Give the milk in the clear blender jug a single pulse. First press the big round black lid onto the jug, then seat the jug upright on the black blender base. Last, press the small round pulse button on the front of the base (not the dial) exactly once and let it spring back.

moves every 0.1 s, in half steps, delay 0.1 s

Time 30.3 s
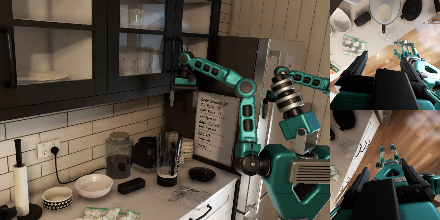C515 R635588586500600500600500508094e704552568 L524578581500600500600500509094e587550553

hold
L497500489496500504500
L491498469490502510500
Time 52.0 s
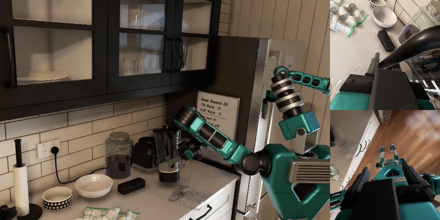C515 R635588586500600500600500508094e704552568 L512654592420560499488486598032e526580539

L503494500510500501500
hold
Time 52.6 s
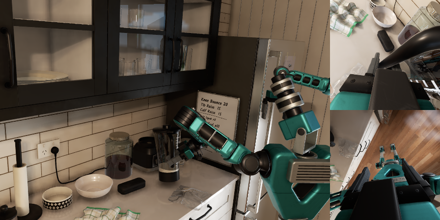C515 R635589586500600500600500509094e704552568 L512653592420560500488483598033e526580538

L500472500521502509500
L499466501523502511500
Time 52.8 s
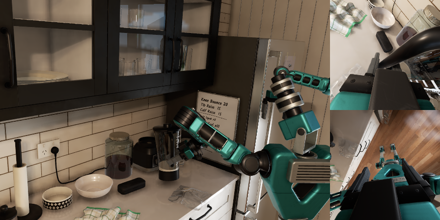C515 R635589586500600500600500509094e704552568 L511652592418557504490479597033e526580537

L496460504524504512500
L494454506523504511500
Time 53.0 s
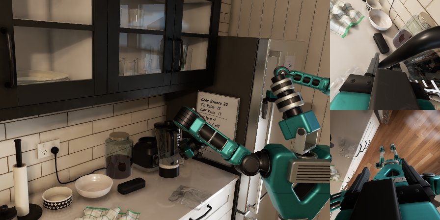C515 R635588586500600500600500508094e704552568 L511648592416554508492472596034e525580534

L492448509519504507500
L489442514514504505500
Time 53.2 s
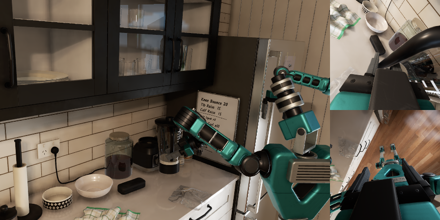C515 R635589586500600500600500508094e704552568 L510644593415551513494466594034e525579531

L486436520510506504500
L483430523509508503500
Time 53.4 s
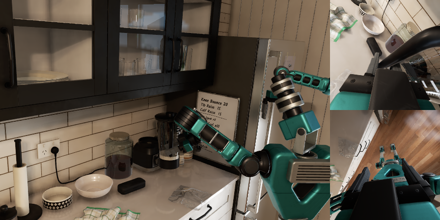C515 R635589586500600500600500508094e704552568 L508638595414549516497465593034e526578528

L483430523508508500500e514484471
L483430523508506500500e517482480
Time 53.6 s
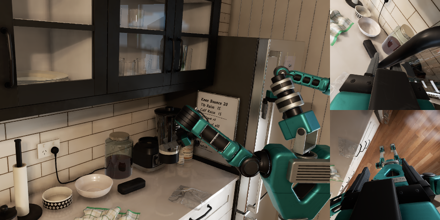C515 R635589586500600500600500508094e704552568 L506630598415549518500465593035e527576525

L482436527507508501500e508494489
L477446533509510503500
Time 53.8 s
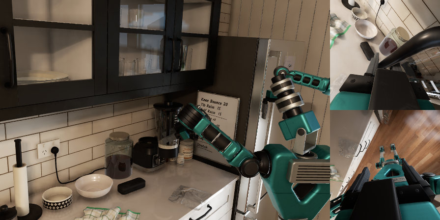C515 R635589586500600500600500508094e704552568 L504624600415549520502465594035e529574523

L471464542510510501500
L467478549508510500500
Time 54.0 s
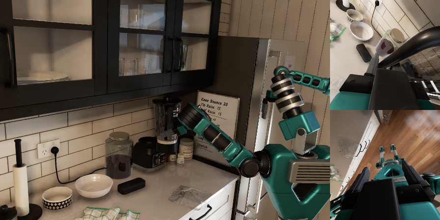C515 R635588586500600500600500508094e704552568 L501619604416549524506464593035e529574522

L464490554508510500500
L462494557508510500500
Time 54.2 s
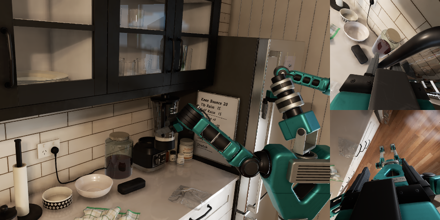C515 R635589586500600500600500509094e704552568 L497618610417549527509464593035e528574524

L463496556508510500500
L464496554508510500500
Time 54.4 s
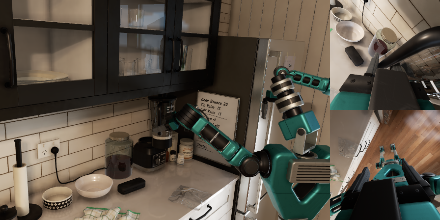C515 R635589586500600500600500509094e704552568 L492618617418549530512464593035e528576528

L468494550508510500500
L473494546508508500500
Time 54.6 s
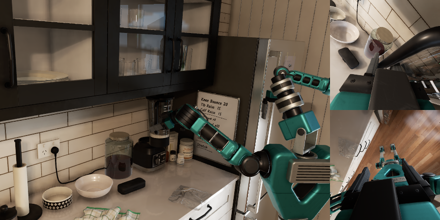C515 R635589586500600500600500509094e704552568 L488618623419549533516464592035e527577531

L475496543507508498500
L478498540507506498500
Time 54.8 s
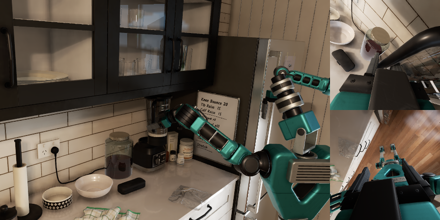C515 R635589586500600500600500508094e704552568 L484618628420549535518464592035e527577535

L480496539508506500500
L480496539508506500500
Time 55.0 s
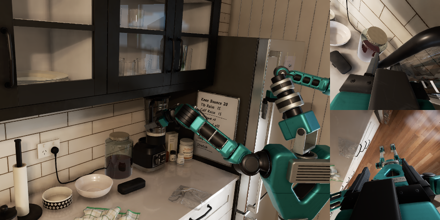C515 R635589586500600500600500508094e704552568 L481619632421549536520464591035e527578539

L479496536507506498500
L479498536507506498500
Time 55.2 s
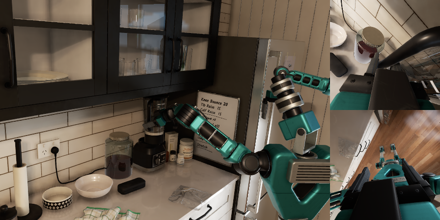C515 R635589586500600500600500508094e704552568 L479619636421548538522465591035e528579542

L484496531
L489496523508504497500
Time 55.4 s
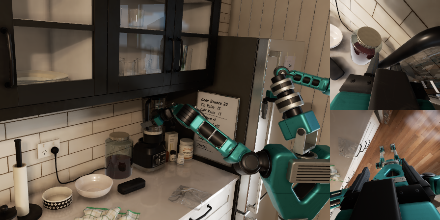C515 R635589586500600500600500508094e704552568 L476620640422548539524465591035e528580546

L495494514
hold
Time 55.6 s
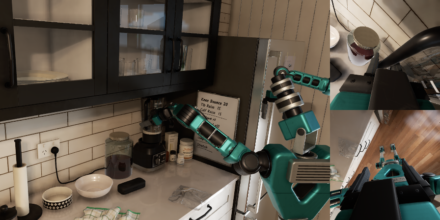C515 R635589586500600500600500508094e704552568 L474620643423549541525464590035e529581548

hold
hold
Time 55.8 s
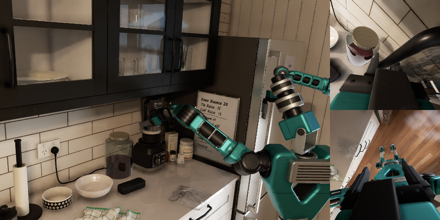C515 R635589586500600500600500508094e704552568 L474620643423549541525464590035e529581549

hold
L503492500
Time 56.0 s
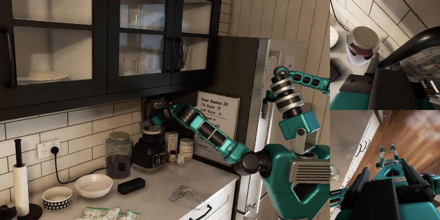C515 R635589586500600500600500508094e704552568 L474620643423549541525464590035e529581549

hold
hold
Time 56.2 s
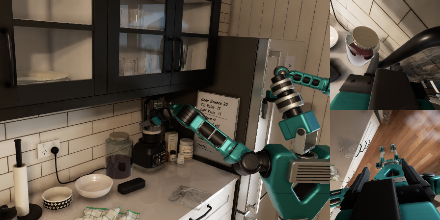C515 R635589586500600500600500508094e704552568 L474620643423549541525464590035e529581549

L504492499508500497500
hold
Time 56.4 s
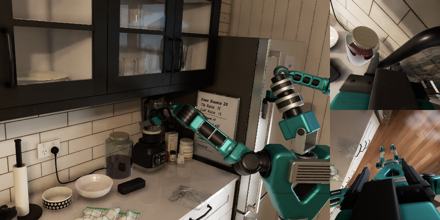C515 R635589586500600500600500508094e704552568 L474620643423549541525464590035e529581549

hold
hold
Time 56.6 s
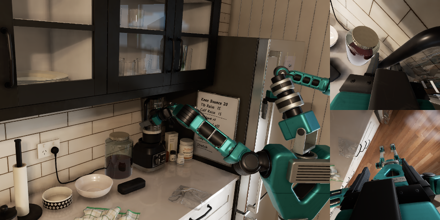C515 R635589586500600500600500508094e704552568 L474620643423549541525463590035e529581548

hold
L503490500506500497500
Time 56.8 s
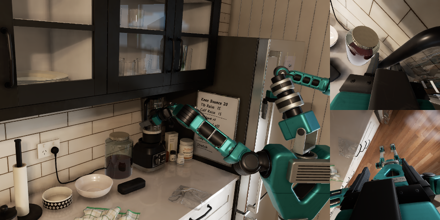C515 R635589586500600500600500508094e704552568 L474620643423549541525464590035e529581548

hold
hold
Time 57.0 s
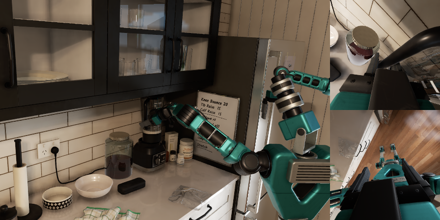C515 R635589586500600500600500508094e704552568 L474620643423550541525464590035e529581549

hold
L500492500
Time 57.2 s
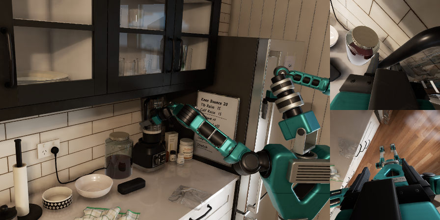C515 R635589586500600500600500508094e704552568 L474620643423549541525464590035e529581549

L497492503
L494492506
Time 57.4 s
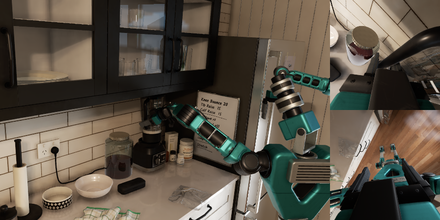C515 R635589586500600500600500508094e704552568 L474620643423550541525464590035e529581549

L492492506
L492494506
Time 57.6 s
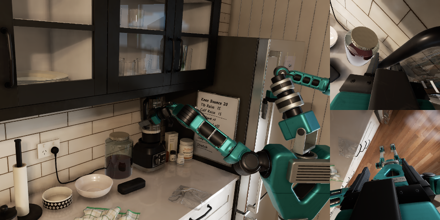C515 R635589586500600500600500508094e704552568 L473620644423550541525464590035e529581550

L492492506
L494492506
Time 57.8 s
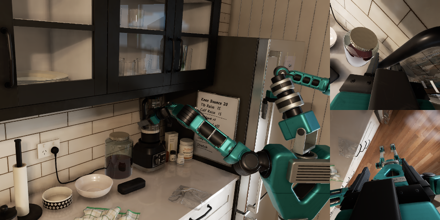C515 R635589586500600500600500508094e704552568 L472620645423550541525464590035e529582551

L497492503
hold
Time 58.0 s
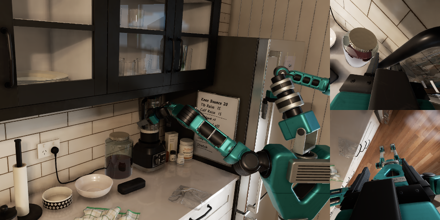C515 R635589586500600500600500508094e704552568 L471620645423550541525464590035e529582552

L500492500
hold
